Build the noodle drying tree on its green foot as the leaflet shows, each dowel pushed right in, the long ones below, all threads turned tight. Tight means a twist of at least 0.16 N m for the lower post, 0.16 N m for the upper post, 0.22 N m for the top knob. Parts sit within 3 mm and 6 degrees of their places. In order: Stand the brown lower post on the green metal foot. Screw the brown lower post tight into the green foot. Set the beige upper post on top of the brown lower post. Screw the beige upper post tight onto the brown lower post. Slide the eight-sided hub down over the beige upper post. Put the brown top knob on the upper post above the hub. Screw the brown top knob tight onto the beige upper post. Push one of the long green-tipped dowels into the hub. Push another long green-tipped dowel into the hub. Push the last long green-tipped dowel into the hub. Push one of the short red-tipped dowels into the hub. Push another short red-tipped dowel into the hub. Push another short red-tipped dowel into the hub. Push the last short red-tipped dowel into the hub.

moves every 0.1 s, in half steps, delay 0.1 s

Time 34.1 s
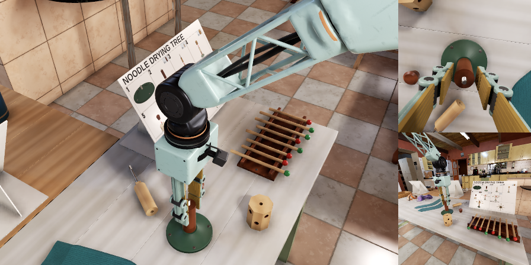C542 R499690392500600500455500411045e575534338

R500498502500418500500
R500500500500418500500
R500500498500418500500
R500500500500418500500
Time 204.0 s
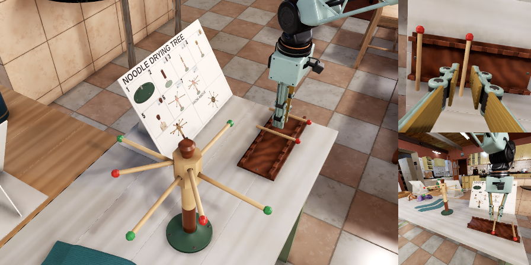C542 R569694479500600500449500414023e618552388

R498536499
R500542500
R500542502
R500536500
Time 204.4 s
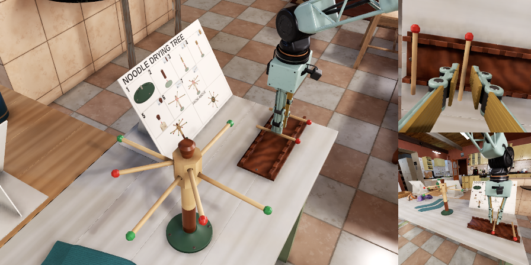C542 R568700479500600500449500414023e617556389

R500526500
R500516500
hold
R500500500
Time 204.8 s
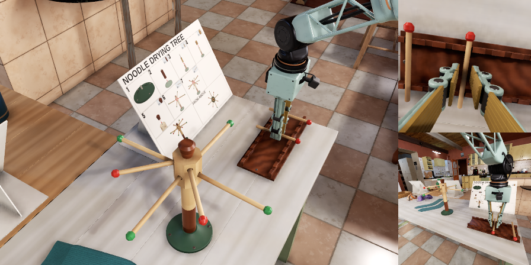C542 R568706479500600500449500414023e616559391

hold
R500500500500502500477
hold
hold
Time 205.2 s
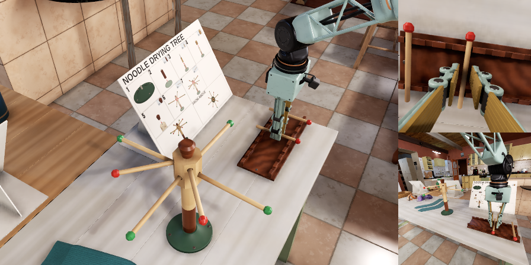C542 R568706479500600500448500415023e616559390

hold
hold
hold
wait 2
R496488499500496500500
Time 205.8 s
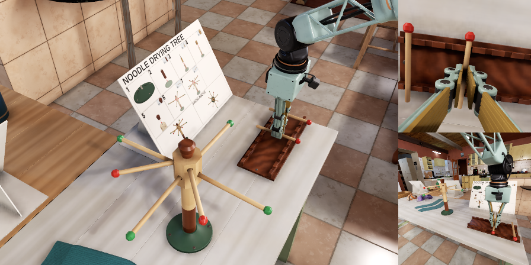C542 R568706479500600500448500415008e616559390

R489474496500492500500
R473456488500480500500
R454446478500466500500
R431438467500448498500
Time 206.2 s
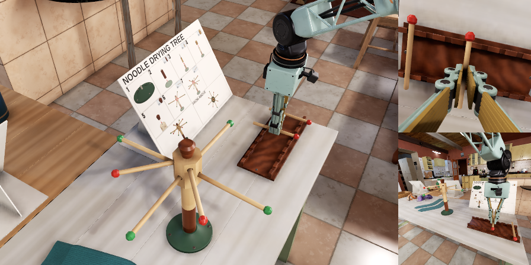C542 R565700477499600500457500410008e616556389

R411432461500434498500
R399434455500426498500
R397436452498424500500
R397434452498422500500
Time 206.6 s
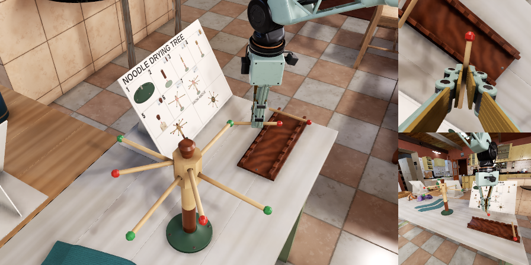C542 R546686469500600501505501400008e607551381

R400434451498422500500
R403436444498422500500
R408436437499422502500
R413436428499422502500
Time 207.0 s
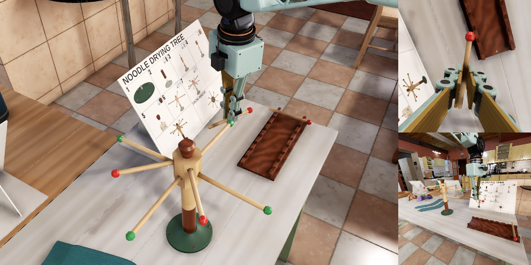C542 R525672458501600500559500419008e597549372

R422436421498424500500
R424436419498424500500
R423436417498422500500
R427438416498424500500
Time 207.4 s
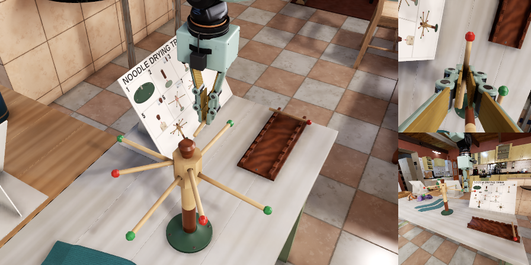C542 R508658441500600501593500464008e589542361

R432440417498428500500
R445452429498442500500
R458468442498456499500
R476482460498472500500
